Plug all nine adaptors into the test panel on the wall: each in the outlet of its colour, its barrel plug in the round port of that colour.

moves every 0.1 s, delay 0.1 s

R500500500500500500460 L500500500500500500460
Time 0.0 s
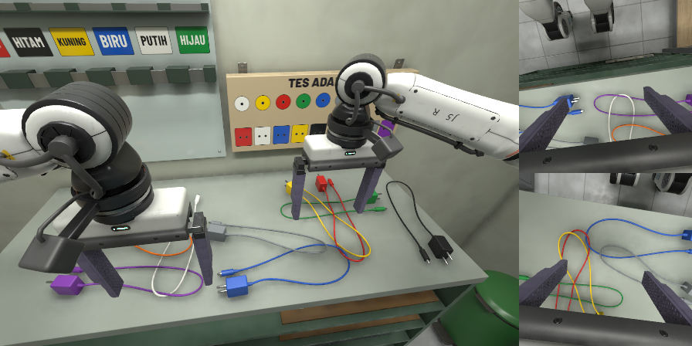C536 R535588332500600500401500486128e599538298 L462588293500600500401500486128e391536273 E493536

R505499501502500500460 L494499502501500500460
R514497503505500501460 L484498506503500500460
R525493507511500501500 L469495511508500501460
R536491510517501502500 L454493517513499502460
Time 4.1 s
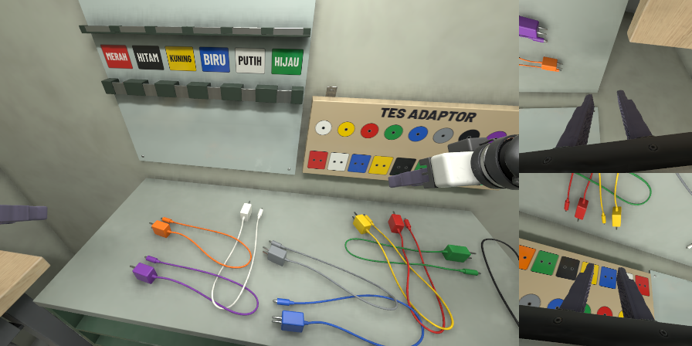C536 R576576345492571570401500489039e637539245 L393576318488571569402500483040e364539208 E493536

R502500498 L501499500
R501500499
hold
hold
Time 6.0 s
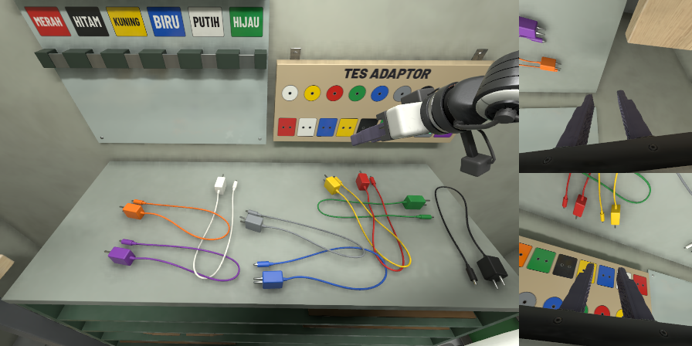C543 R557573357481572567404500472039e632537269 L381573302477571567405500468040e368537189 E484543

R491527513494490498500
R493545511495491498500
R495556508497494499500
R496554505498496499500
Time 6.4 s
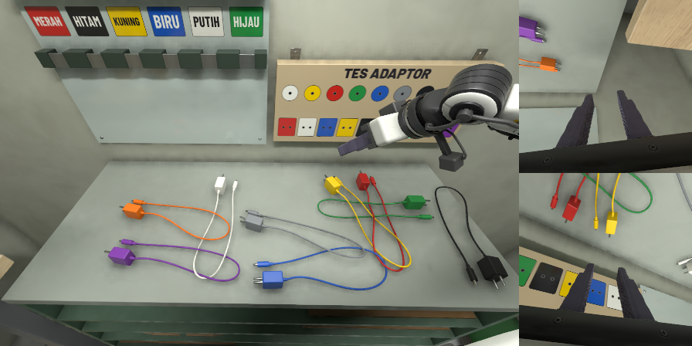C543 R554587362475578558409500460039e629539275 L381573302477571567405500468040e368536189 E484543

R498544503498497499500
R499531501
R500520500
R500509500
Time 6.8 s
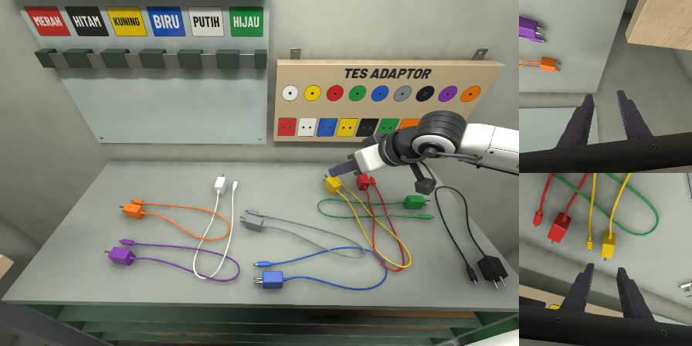C543 R553605363473579555410500456039e627542277 L381573302477571567405500468040e368536189 E484543

R500502500
hold
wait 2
R500506500
R500513500
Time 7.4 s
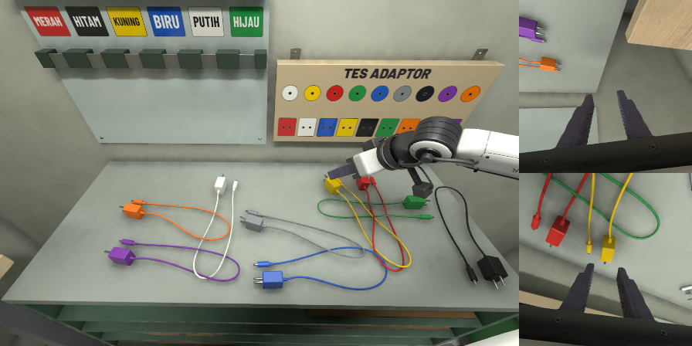C543 R553606363473579555410500456039e627543278 L381573302477571567405500468040e368536189 E484543

R500521500501501500500
R500525500501502501500
R500524500
R501519500
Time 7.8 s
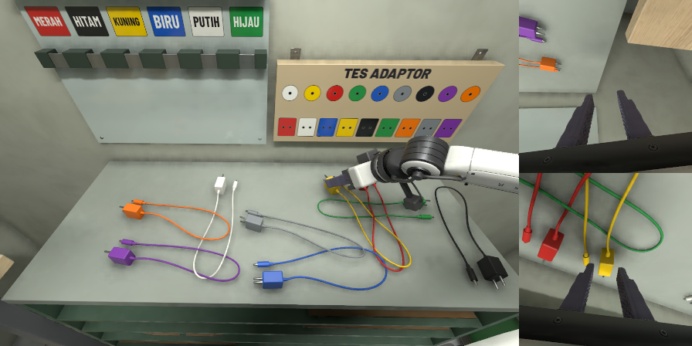C543 R553616363474578556409500458039e627545278 L381573302477571567405500468040e368536189 E484543

R500514499
R500509500
R500504500
hold
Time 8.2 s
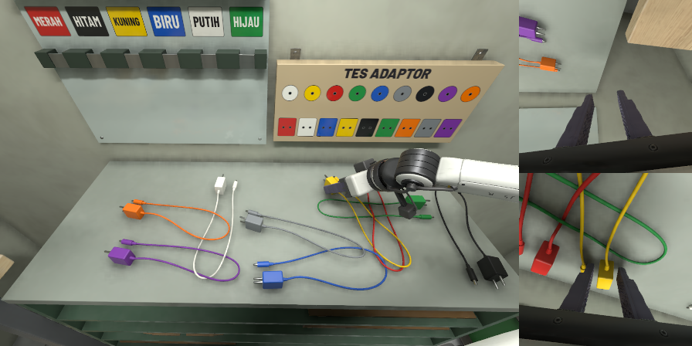C543 R553621363474578556409500458039e626546279 L381573302477571567405500468040e368536189 E484543

hold
hold
R500500500500500500461
hold
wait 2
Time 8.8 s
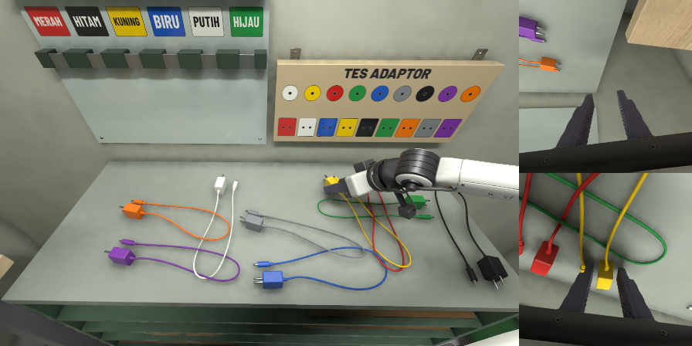C543 R553621363474578556409500458038e626547279 L381573302477571567405500468040e368536189 E484543

hold
hold
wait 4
Re500506498
Re500510497
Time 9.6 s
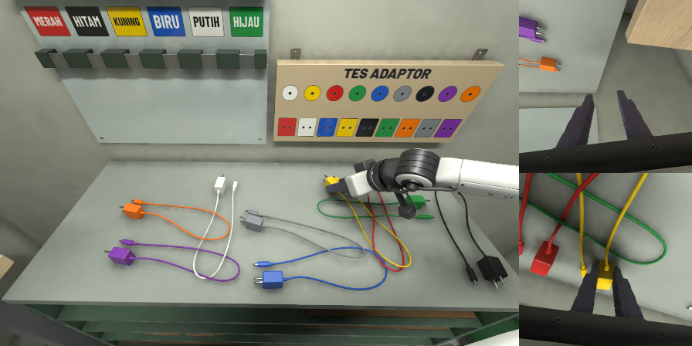C543 R553621363474578556409500458023e626547279 L381573302477571567405500468040e368536189 E484543

Re500512496
hold
Re499510497
Re499514496
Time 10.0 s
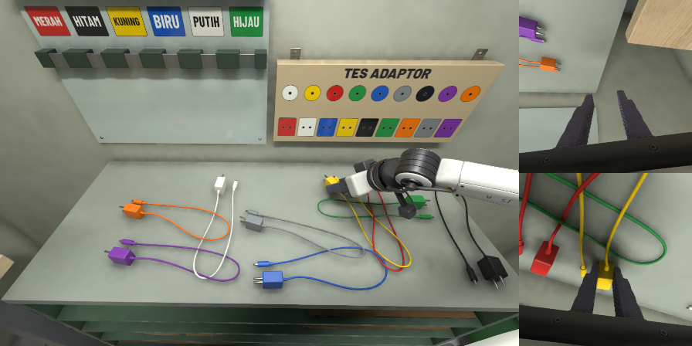C543 R553621363474578556409500458023e626550278 L381573302477571567405500468040e368536189 E484543

Re499515495
Re498514496
Re498513496
Re497517495
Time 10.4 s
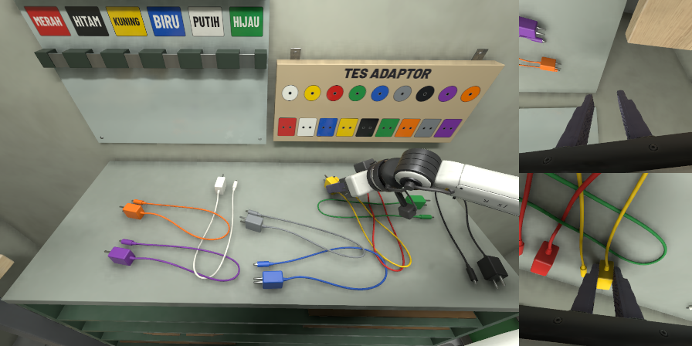C543 R553621363474578556409500458023e626556276 L381573302477571567405500468040e368536189 E484543

Re496520494
Re495521494
Re493523494
Re491526493
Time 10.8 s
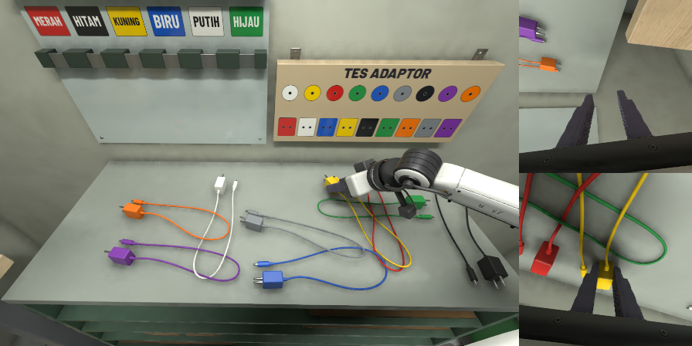C543 R553621363474578556409500458023e624564273 L381573302477571567405500468040e368536189 E484543

Re488529492
R500499500e486529492
R500492499e492516496
R500482498e499500501
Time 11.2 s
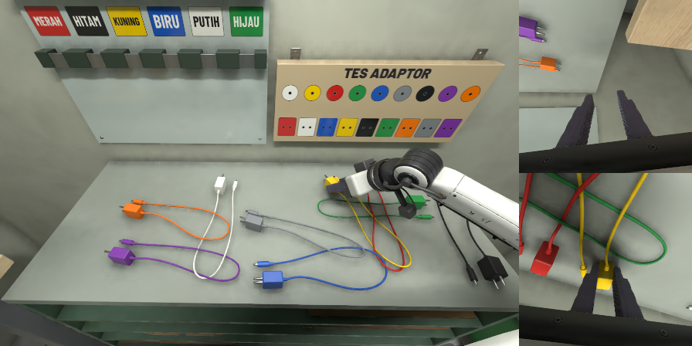C543 R553621363474578556409500458023e620576269 L381573302477571567405500468040e368536189 E484543

R498473499500502504500
R496468501501505509500
R493474505501508516500
R491482509501510523500e498514486
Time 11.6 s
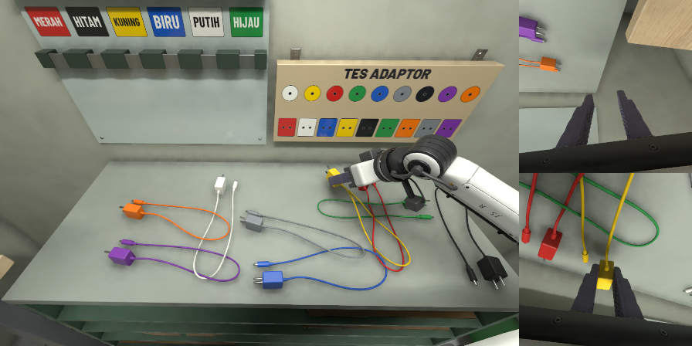C543 R552611363471576558408494461023e621575269 L381573302477571567405500468040e368536189 E484543

R493488510501511527500e494521481
R495489508501511528500e493522478
R498488506500509528500e492521478
R501487504499508529500
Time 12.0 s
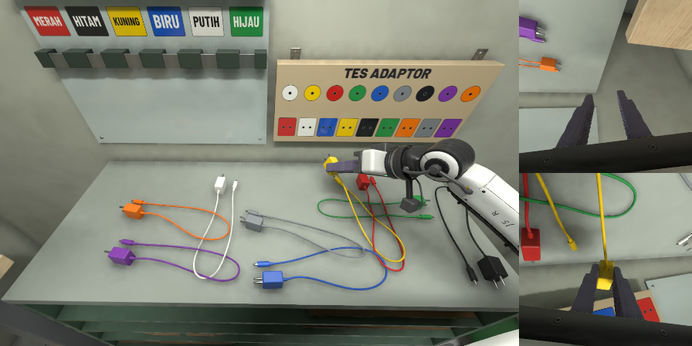C543 R549604367454561564412459476023e619582262 L381573302477571567405500468040e368536189 E484543

R504486501498507529500
R508486498497505528500
R511484494496503529500e486518479
R513483492496502529500e478523482
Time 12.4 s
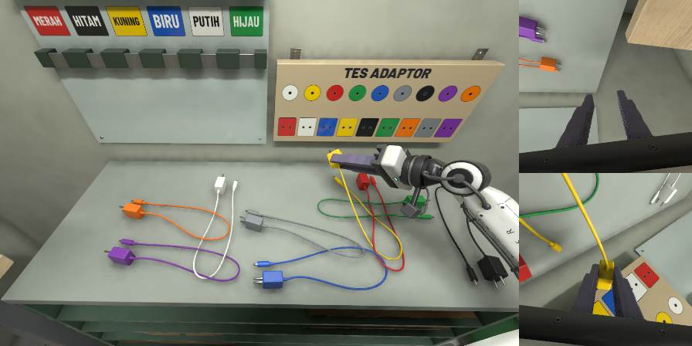C543 R551598367438540567436424486023e615590252 L381573302477571567405500468040e368536189 E484543

R515481491495500529500e477522487
R516480491494498528500e482516494
R515481494494496527500
R512482500494495525500
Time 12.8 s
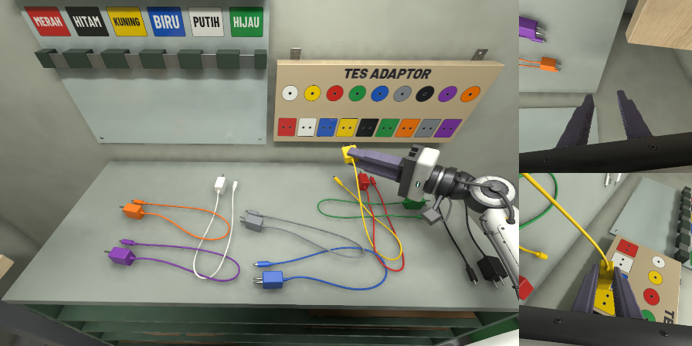C543 R558590363426516565474403494023e607599246 L381573302478571567405500468040e368536189 E484543

R505488513496496517500
R498495525498498507500
R496499526
R496500518
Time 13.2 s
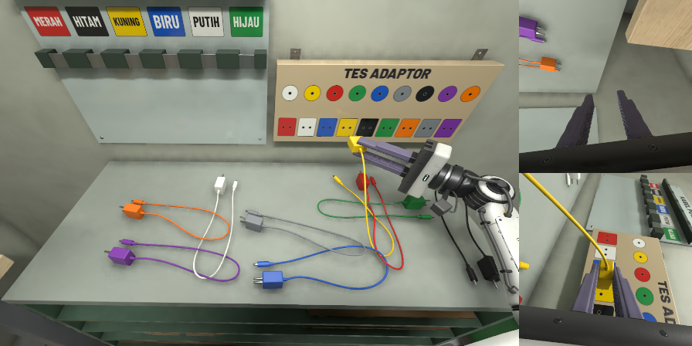C543 R560585368420500560500400500023e603600255 L381573302477571567405500468040e368536189 E484543

R498500509
hold
hold
hold
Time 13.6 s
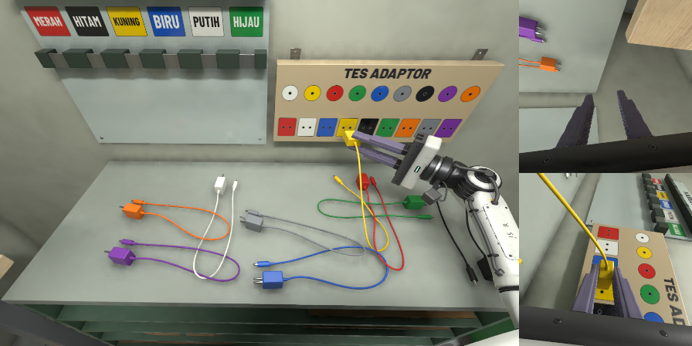C543 R559585373420500561500400500023e602599259 L381573302477571567405500468040e368536189 E484543

R500499503500501500500
R500499506
R500500508
R500500509
R500500510
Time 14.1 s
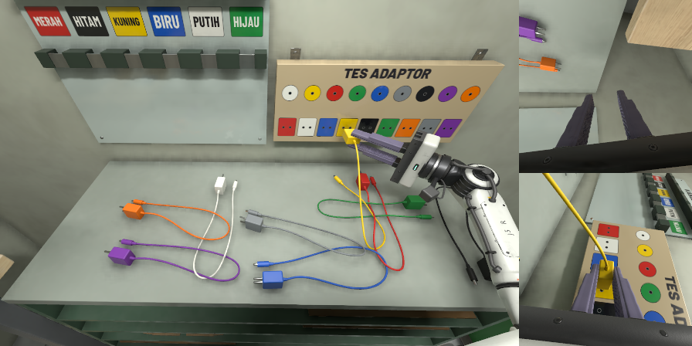C543 R559585376421500561500400500023e602599261 L381573302477571567405500468040e368536189 E484543

R500500509
R500500506
hold
hold
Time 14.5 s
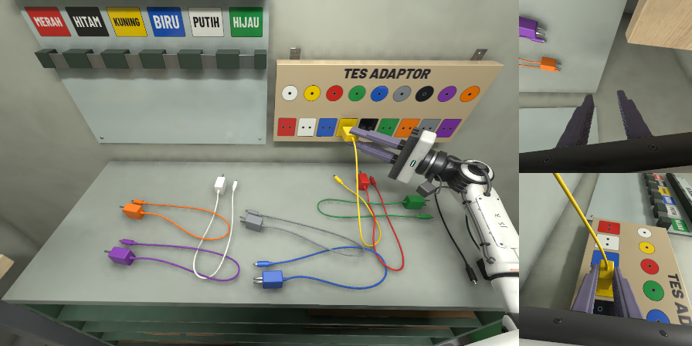C543 R559585379420500561500400500023e602598265 L381573303477571567405500468040e368537189 E484543

hold
hold
R500500505
R500500508
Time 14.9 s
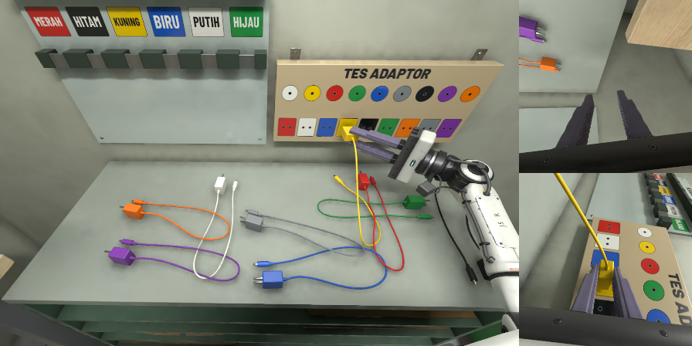C543 R559585379421500561500400500023e602598265 L381573302477571567405500468040e368537189 E484543

R500500509
R500500509
R500500510
R500500512
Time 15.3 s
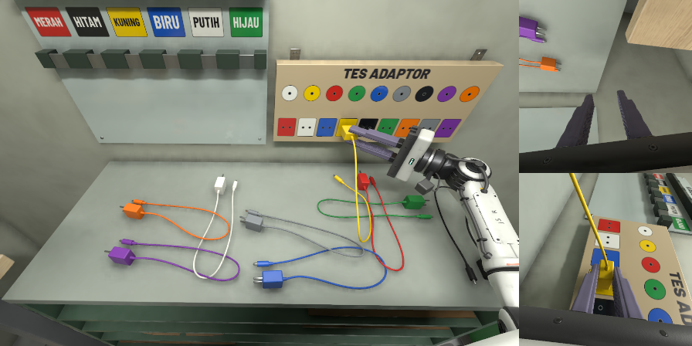C543 R559585380420500560500400500023e601597267 L381573303477571567405500468040e368537189 E484543

R500500514
R500500516
R500500518
R500502503500500500500
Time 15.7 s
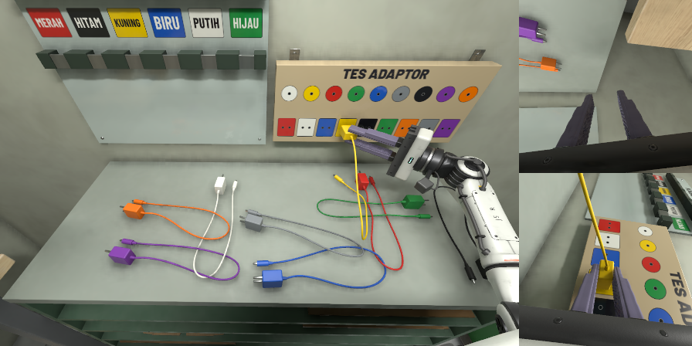C543 R559585382419500559500400500023e601597269 L381573303477571567405500468040e368537190 E484543

hold
R499502501
hold
R499502501
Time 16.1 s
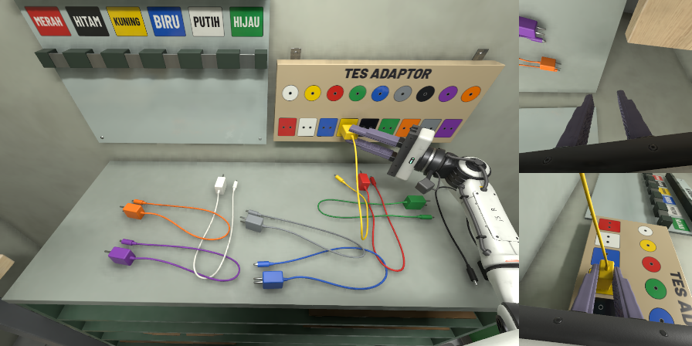C543 R560585381420500559500400500023e601597268 L381573303477571567405500468040e368537189 E484543

R500502501
R500502502 L500500501
R500502505
R500502507
R499502508
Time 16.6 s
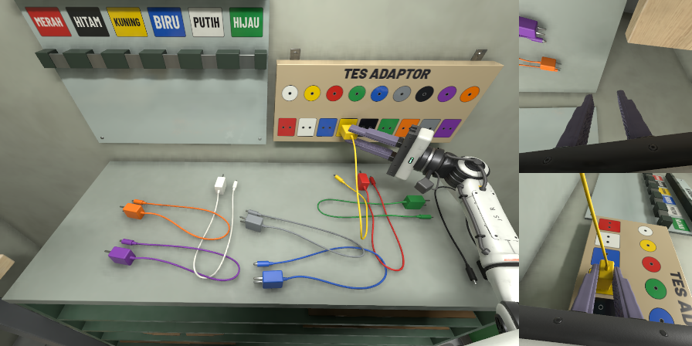C543 R559585381419500559500400500023e601597268 L381573303477571567405500468040e368537189 E484543

L500501501
hold
hold
R500502508
R500502511
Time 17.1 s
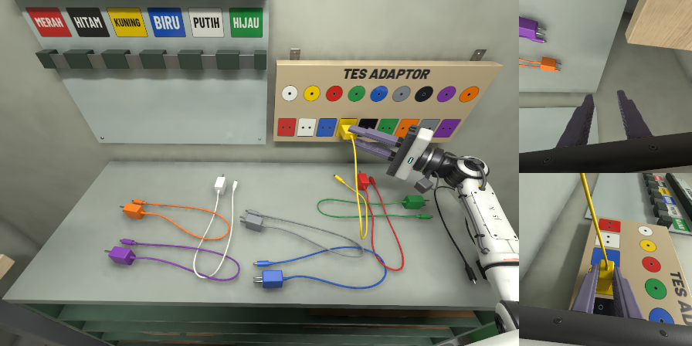C543 R559585382419500559500400500023e601597269 L381573303477571567405500468040e368537189 E484543

R500502513
R500502516499501500500
R500502518
R500502520
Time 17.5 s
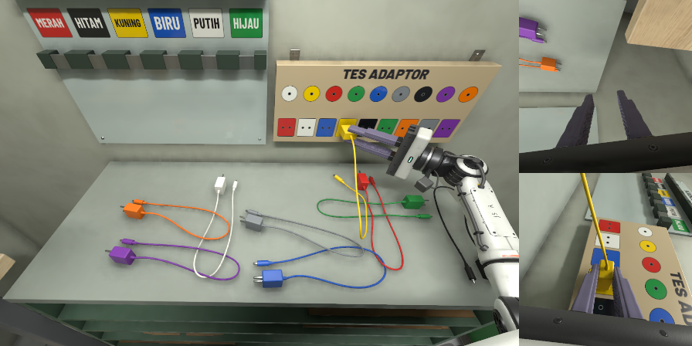C543 R559585382418500558500400500023e601596271 L381573303477571567405500468040e368537190 E484543

R500502521
R500502524499503500500
R500503504499501500500
hold
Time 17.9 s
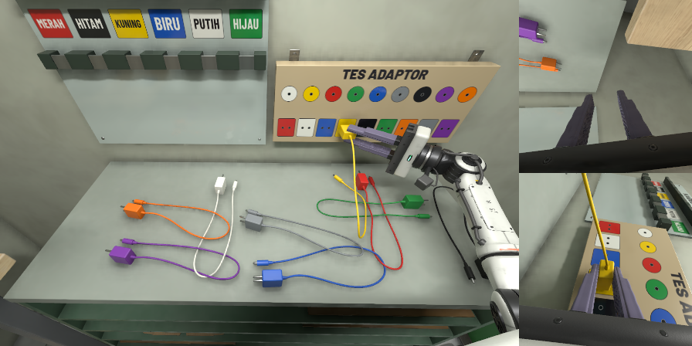C543 R559585383417500556500400500023e601595273 L381573303477571567405500468040e368537190 E484543

hold
R500503504499501500500
L500501502
R500503503499501500517
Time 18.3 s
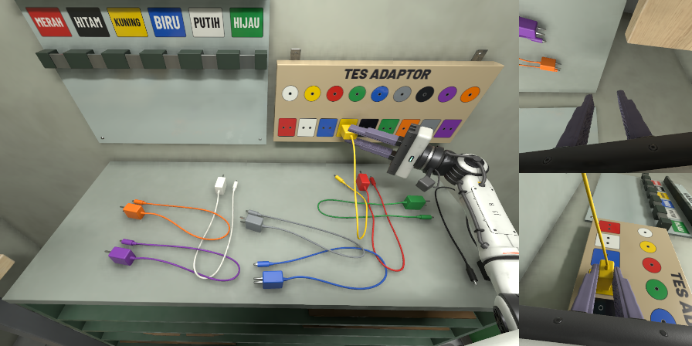C543 R559585382417500556500400500023e601595271 L381573302477571567405500468040e368537189 E484543

R500503499
R500503497
R500501496
R500500498
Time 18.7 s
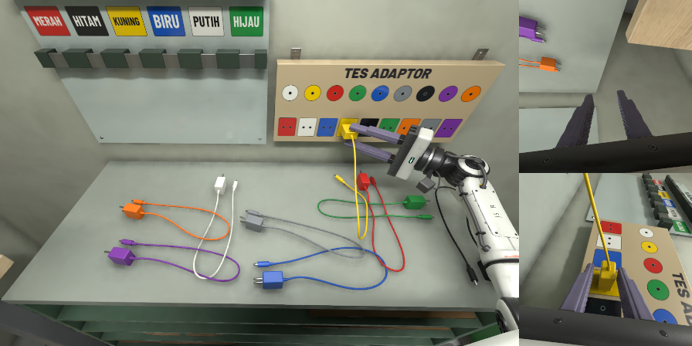C543 R559586380418500557500400500040e602596269 L381573302477571567405500468040e368536189 E484543

hold
L500500500
R499500500
hold
R502500498
